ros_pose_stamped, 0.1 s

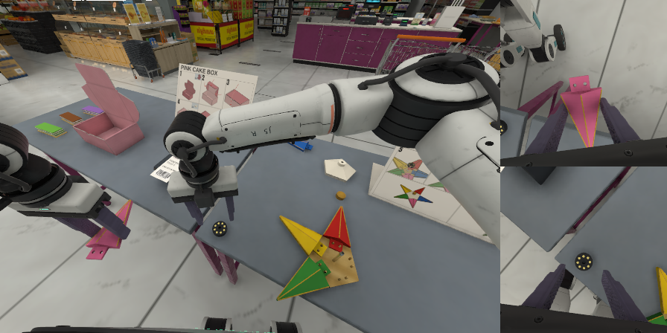R 358 103 86, 0 0 -100, 19 -98 0, 70. L 302 350 97, 0 0 -100, -1 100 0, 62. Base. Camera 151 4 495, 70 3 -72, 4 -100 0
right_pose: {position: {x: 0.3583, y: 0.1035, z: 0.0857}, orientation: {x: 0.995, y: 0.096, z: 0.001, w: 0.002}}
right_gripper: {position: 0.0696}
left_pose: {position: {x: 0.3018, y: 0.3497, z: 0.0975}, orientation: {x: -0.003, y: 1.000, z: 0.001, w: 0.001}}
left_gripper: {position: 0.0617}
base: {forward: 0.0000, left: 0.0000, turn_left: 0.000}

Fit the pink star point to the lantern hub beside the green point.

right_pose: {position: {x: 0.3593, y: 0.1035, z: 0.0637}, orientation: {x: 0.995, y: 0.096, z: 0.001, w: 0.002}}
right_gripper: {position: 0.0691}
left_pose: {position: {x: 0.3018, y: 0.3497, z: 0.0976}, orientation: {x: -0.003, y: 1.000, z: 0.001, w: 0.001}}
left_gripper: {position: 0.0568}
base: {forward: 0.0000, left: -0.0001, turn_left: 0.000}
